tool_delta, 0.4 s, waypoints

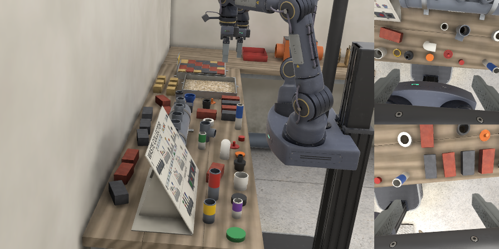R 273 517 2181, 0 100 0, 7 0 100, 106. L 170 434 1771, 0 100 0, 7 0 100, 110. Base. Camera 859, 2 38 92, 100 -5 0

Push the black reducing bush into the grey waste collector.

R550539585500500500479 L505410551499501500488 B500500500
